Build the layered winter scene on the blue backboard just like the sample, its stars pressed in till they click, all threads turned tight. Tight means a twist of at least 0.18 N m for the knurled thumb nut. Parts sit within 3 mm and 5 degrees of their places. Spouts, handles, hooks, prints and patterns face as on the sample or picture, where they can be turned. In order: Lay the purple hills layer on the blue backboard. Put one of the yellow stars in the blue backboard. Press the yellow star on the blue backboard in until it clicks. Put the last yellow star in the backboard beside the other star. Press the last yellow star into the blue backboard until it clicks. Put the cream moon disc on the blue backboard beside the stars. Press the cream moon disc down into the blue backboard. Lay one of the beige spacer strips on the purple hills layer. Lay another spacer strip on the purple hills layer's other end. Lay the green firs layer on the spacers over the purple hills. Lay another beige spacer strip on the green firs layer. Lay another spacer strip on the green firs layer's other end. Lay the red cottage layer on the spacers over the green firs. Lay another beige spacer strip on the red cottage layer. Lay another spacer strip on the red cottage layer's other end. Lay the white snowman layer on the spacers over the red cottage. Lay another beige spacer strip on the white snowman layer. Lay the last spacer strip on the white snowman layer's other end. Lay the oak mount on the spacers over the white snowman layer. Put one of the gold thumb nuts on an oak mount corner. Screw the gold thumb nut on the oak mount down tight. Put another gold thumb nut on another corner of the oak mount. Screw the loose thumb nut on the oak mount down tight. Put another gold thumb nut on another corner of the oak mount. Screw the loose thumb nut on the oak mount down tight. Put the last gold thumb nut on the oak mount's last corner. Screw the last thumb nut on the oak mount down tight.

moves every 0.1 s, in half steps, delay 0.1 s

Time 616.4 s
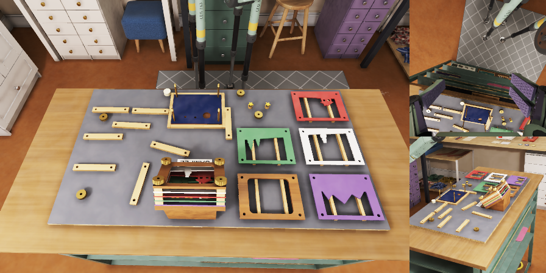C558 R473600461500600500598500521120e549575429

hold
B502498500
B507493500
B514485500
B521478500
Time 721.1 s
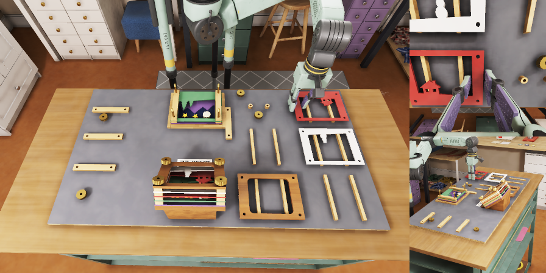C558 R572653377500600500400500503028e580599466

hold
hold
hold
R500500500500500500494
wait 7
R496486500
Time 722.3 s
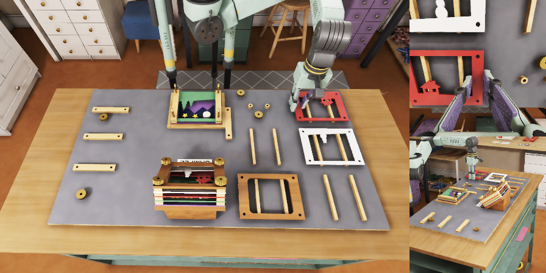C558 R572653377500600500400500503021e580599466

R486472500
R460460500
R432458498
R410460496
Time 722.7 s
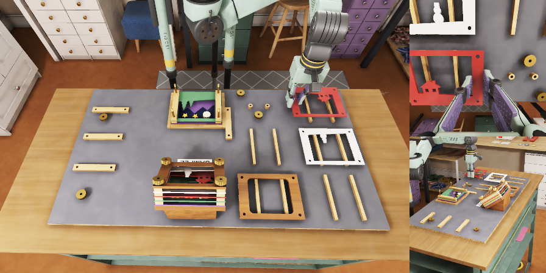C558 R566646377500600500400500503021e579596466

R395468496e499484469
R391474496e507500460
R391478496e505494452
R391480496e508500438
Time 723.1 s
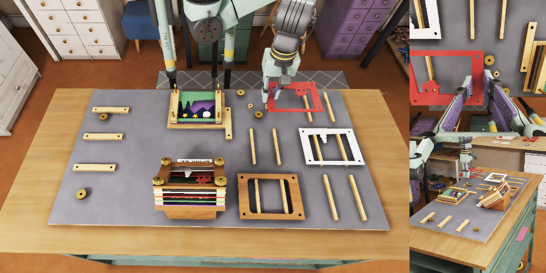C558 R544640376500600500400500503021e579592460

R389480497e502492432
R391480496e493478433
R389478497e491482418
R388480496e491498401
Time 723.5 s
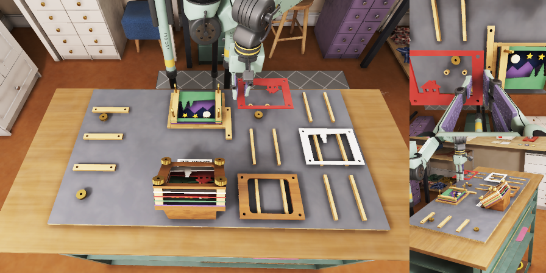C558 R520635376500600500400500503021e578589447

R391482496e484496396
R392480495e474490396
R391480496e463488393
R388484496e453494385
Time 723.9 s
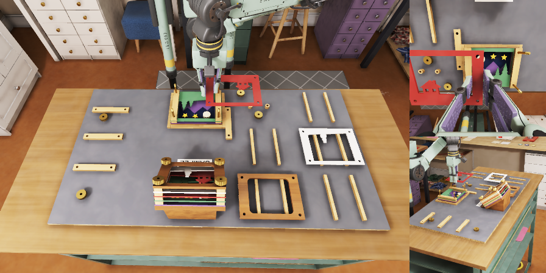C558 R497631376500600500400500503021e574587425

R394492497e447500387
R411508498e452510403
R427522497e460520419
R460528497e478530447
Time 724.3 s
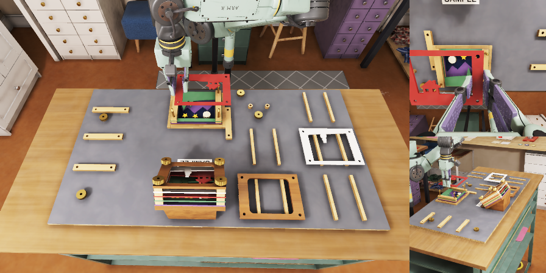C558 R476631375500600500400500503021e563586402

R485526498e494530468
R498516501e501520487
hold
hold
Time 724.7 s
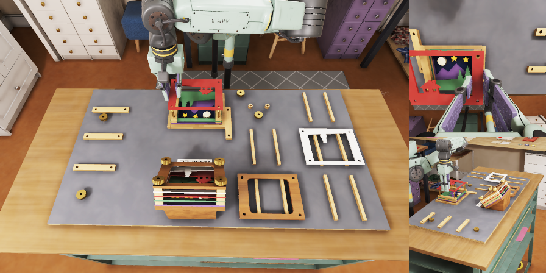C558 R473635375500600500400500503021e560591394

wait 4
R500502500
R499504498
R499508498
R500510500
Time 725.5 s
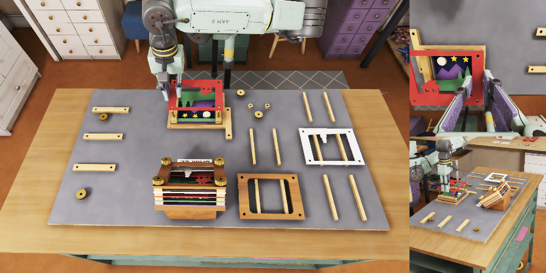C558 R473636375499600500400499503021e560591394

R501510502
R500510500
R500510500
R500512500
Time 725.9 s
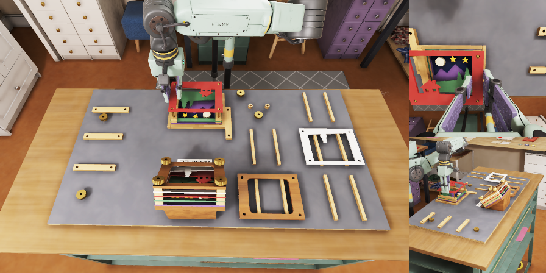C558 R473638375499600500400499503021e560592394

R500512500
R500510500
R500510500
R500510500
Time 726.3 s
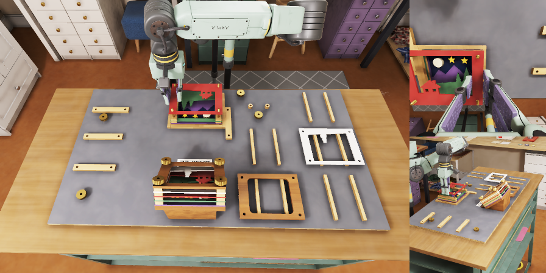C558 R473640375500600500400500503021e560593394

R500510500
R500510500
R500512500
R500512500
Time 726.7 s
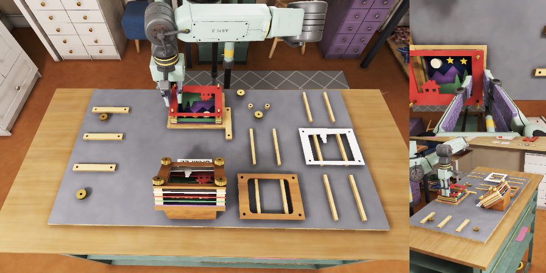C558 R473642375500600500400500503021e561594394

R500512500
R500510500
R500510500
R500510500
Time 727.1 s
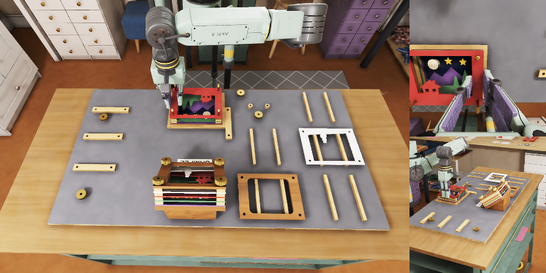C558 R473645375500600500400500503021e561594393

R500508500
hold
hold
hold
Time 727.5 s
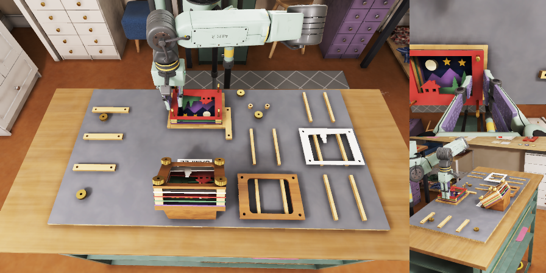C558 R473646375500600500400500503021e561595393

R500500500500500500511
hold
hold
hold
hold
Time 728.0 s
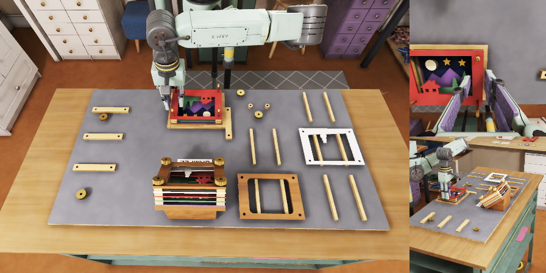C558 R473646375500600500400500503032e561595393

hold
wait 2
R500488500
R496472498500502500500
R479460490500512500500
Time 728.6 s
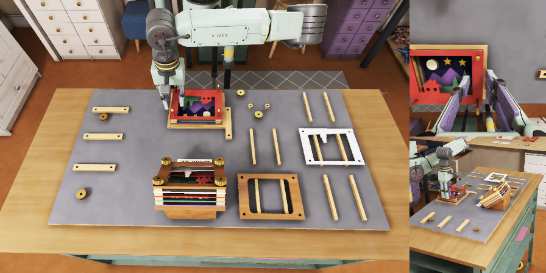C558 R473645375500600500400500503032e561595393

R455458479500528500496
R428466465500554500500e431502430
R408480457500576500500e411516412
R401494452500588500500
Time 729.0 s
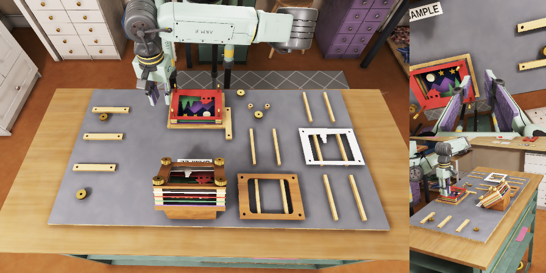C558 R461637370499600500405499530028e552592386

R399500453498592501500
R398502451498592501500
R398504451498590501500
R402510454498588501500e400516459
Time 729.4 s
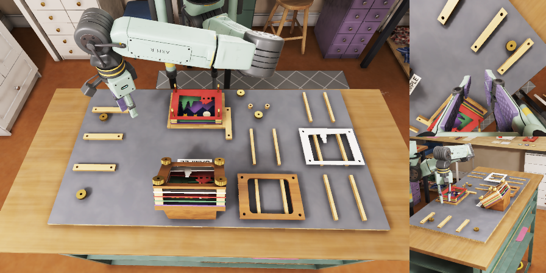C558 R440636360500600501444499583028e530597369

R404516454498586501500e407502474
R418528460498568501500e424506482
R437536469497546502500
R467536481497524502500
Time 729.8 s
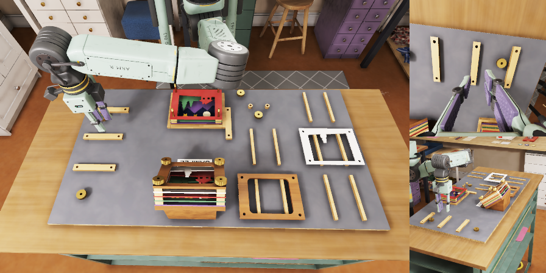C558 R421641352501600501496499600028e509600363

R488528493
R499516498
hold
hold
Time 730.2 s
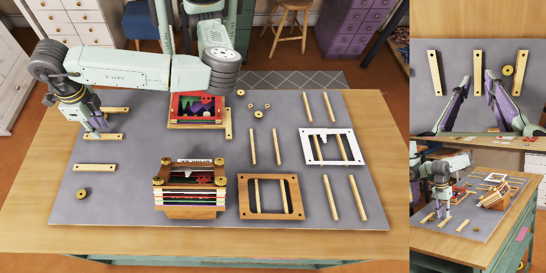C558 R418646350500600500503500600028e506603361

R500500500
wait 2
R500508500
R500518500
R500528500
R500532500
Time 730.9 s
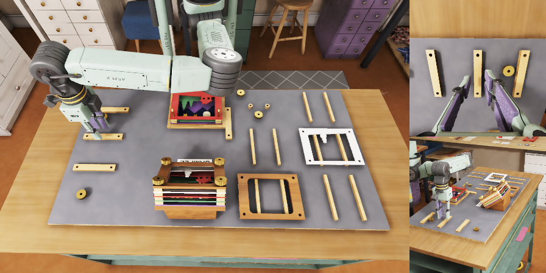C558 R418648350500600500502500600028e506604361

R500526500
R500516500
R500508500
hold
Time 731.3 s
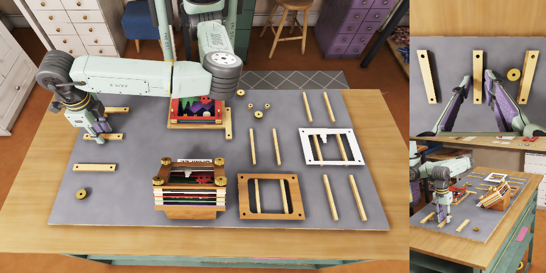C558 R418653350500600500502500600028e507606361

hold
R500500500500500500483
hold
hold
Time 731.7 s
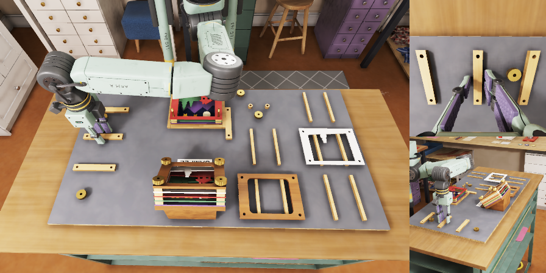C558 R418653350500600500502500600026e507606361

hold
hold
hold
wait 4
R504488502500502500500
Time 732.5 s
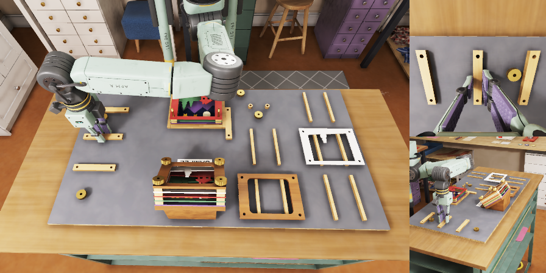C558 R418653350500600500502500600018e507606361

R512474504500508500500
R534460516500526500500
R556450528502548499500
R578452536500568500500e573472525
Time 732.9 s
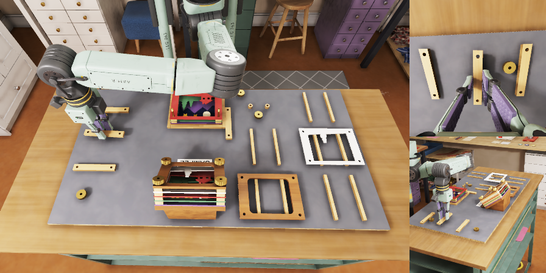C558 R421648352499600500511500599018e510604361

R591460542502582499500e585480529
R596466546502588499500e590480537
R596470546502588499500e588486541
R596470546501588497500e591484549
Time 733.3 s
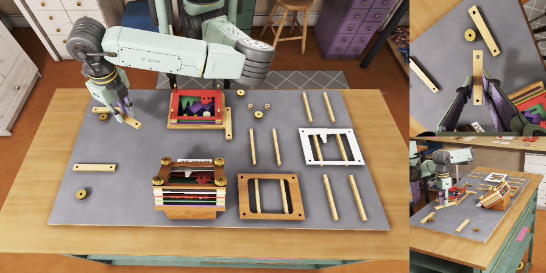C558 R439639360499600500562501578018e527600367

R597472547501588497500e588484556
R596474546502586499500e589486564
R589478543502578499500e580490565
R575486535502556499500e568492561
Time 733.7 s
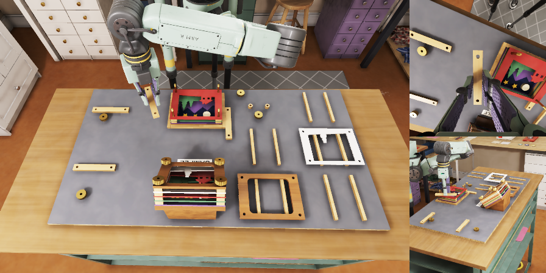C558 R460633369499600499597501526018e547597379

R559496529502532499500e552490555
R534508516502514499500e529496534
R514514507
R503510501
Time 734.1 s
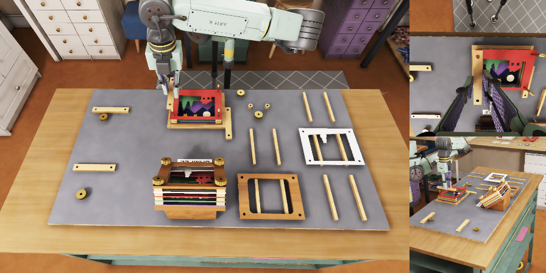C558 R472632375499600500600501498018e558596390

hold
hold
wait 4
R500502500
R500504500
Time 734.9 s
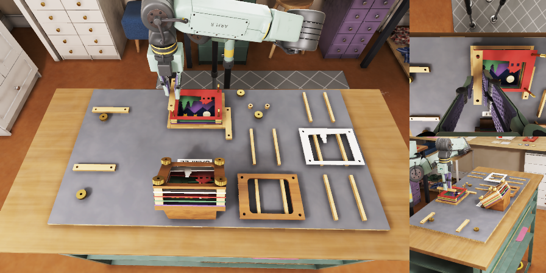C558 R473634375499600500600501497018e559597390

R500508500
R500510500
R500512500
R500512500
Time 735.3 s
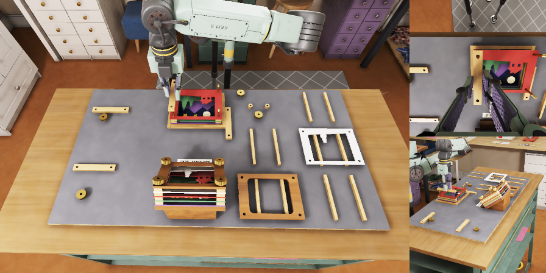C558 R473635375499600500600501497018e559598390

R500512500
R500510500
R500510500
R500512500
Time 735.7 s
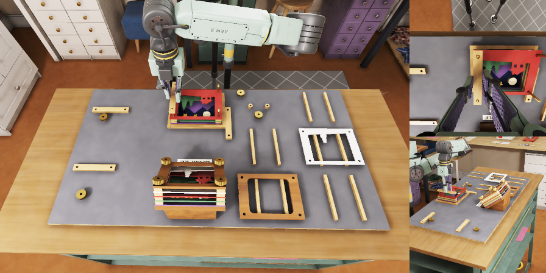C558 R473638375499600500600501497018e559599390

R500512500
R500512500
R500510500
R500510500
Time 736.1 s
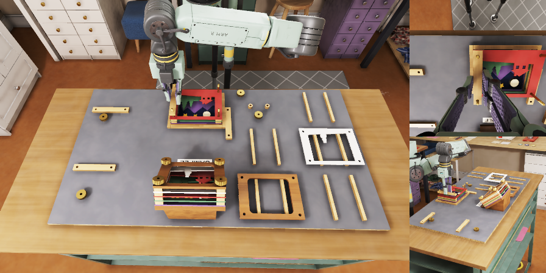C558 R473640375499600500600501497018e560600389

R500512500
R500512500
R500512500
R500512500
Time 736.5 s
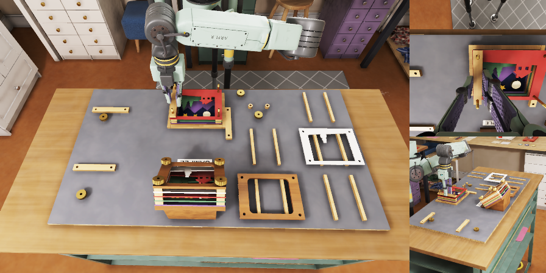C558 R473643375499600500600501497018e560601389

R500508500
hold
hold
R500500500500500500510
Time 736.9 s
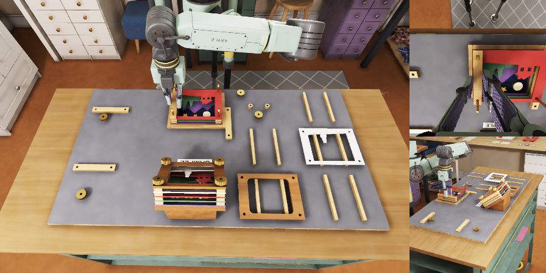C558 R473644375499600500600501497018e560602389

R500500500500500500507
hold
hold
hold
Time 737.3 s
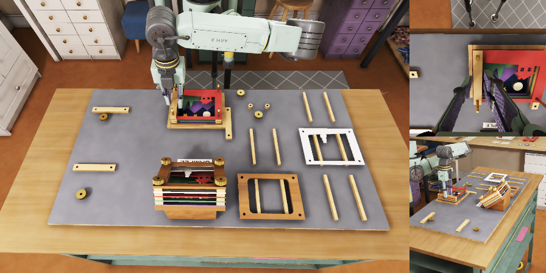C558 R473644375499600500600501497025e560602389

hold
R502486499
R508470495
R534456483e516486525
R562452467499500498503e533472555
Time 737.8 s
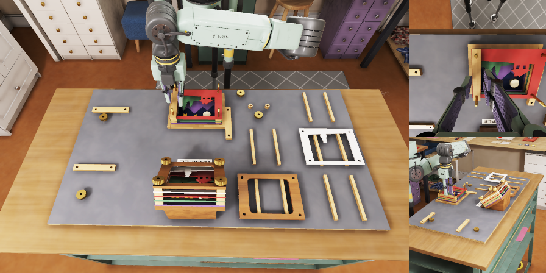C558 R474640374499600500600501497025e560601390

R585458455e541476568
R595470449e541478576
R602482444e536494565
R605490445e530496559
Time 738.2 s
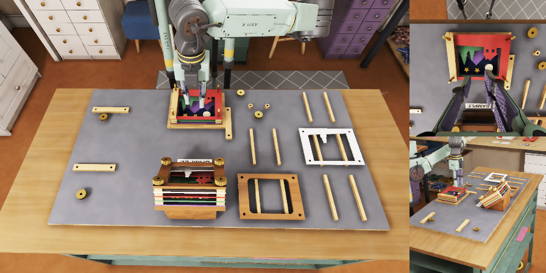C558 R492632365499600500600501497028e568597402

R600508448e524498553
R589528453e522512538
R561552466e519530519
R536568479
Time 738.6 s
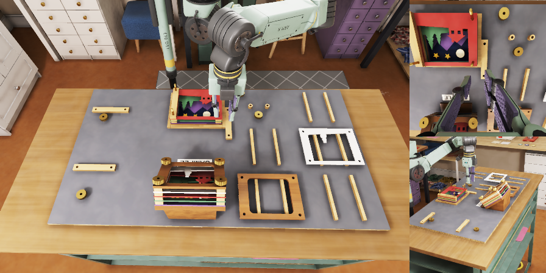C558 R512635354499600500600501498028e575598413

R513560491
R503540498
R500518500
hold
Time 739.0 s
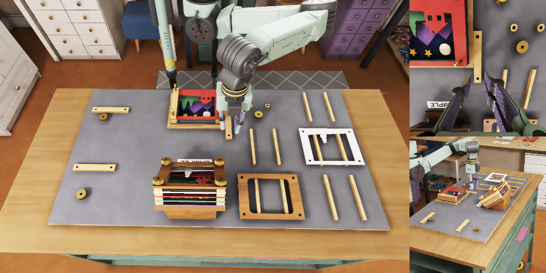C558 R515646352500600500600500497028e577604414

hold
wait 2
R500508500
R500516500
R500526500
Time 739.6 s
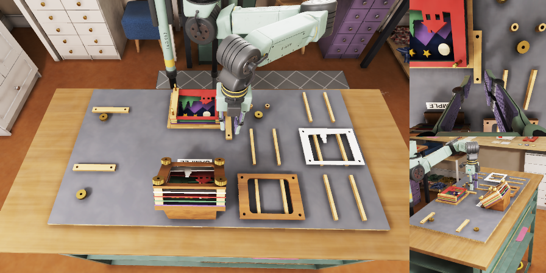C558 R515647352500600500600500497028e577605414

R500532500
R500528500
R500518500
R498508501
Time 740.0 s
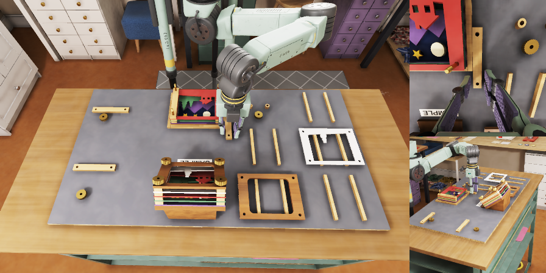C558 R515652352500600500600500497028e578608414

hold
R500500500
R500500500500498500484
hold
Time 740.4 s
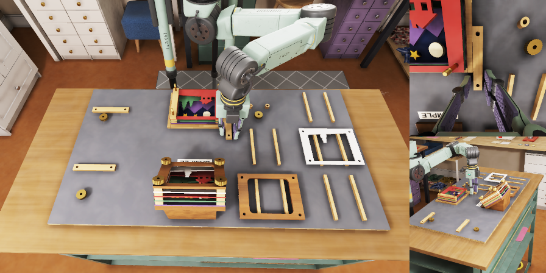C558 R515653352500600500600500498028e578608414

hold
hold
hold
hold
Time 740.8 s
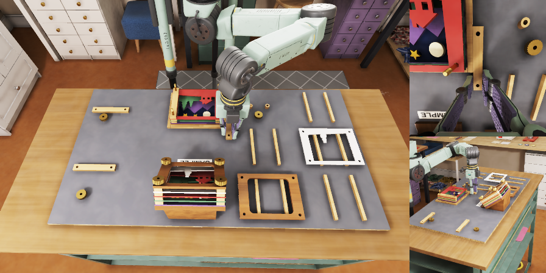C558 R514653352500600500600500498018e578608414

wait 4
R500488500
R500474500
R500450500
R498428504
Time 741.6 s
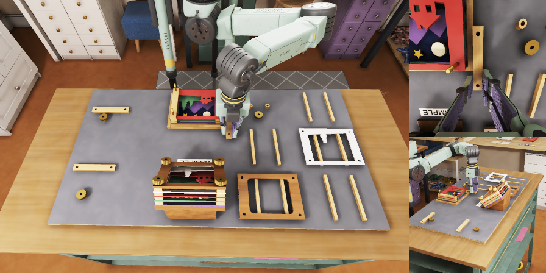C558 R515651352500600500600500498018e578607414

R493416512
R489414519
R482436531
R474466541
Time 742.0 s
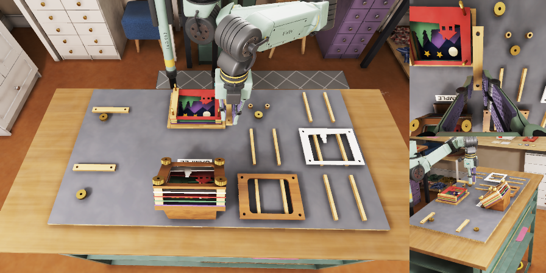C558 R513634354500600499600500498018e576599415

R471494547e501486516
R473512543e504494517
R484520527
R493520512
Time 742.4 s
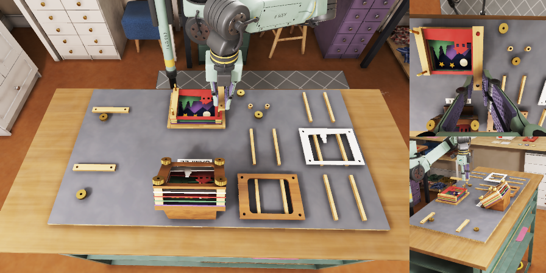C558 R508631364500600499600500498018e576595418

hold
R500504500500502500500
hold
hold
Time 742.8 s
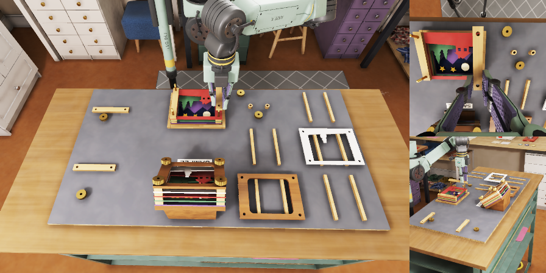C558 R507634365500600500600500498018e576597418

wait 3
R500502500
R500504500
R500508500
R500510500
